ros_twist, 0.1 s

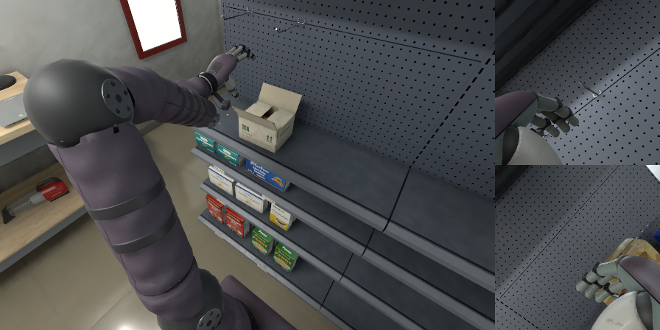R 401 -393 323, 59 80 -10, 80 -59 -3, 114, tips 15 -24 137, 21 109 141, 4 109 141, -13 110 136, -28 111 118. L 614 507 294, 82 4 -58, -58 -2 -82, 114, tips 15 24 137, 21 -110 141, 4 -109 141, -13 -110 136, -28 -111 118. Camera 34 49 664, 54 42 -73, 61 -79 0

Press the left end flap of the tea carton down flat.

finished: true
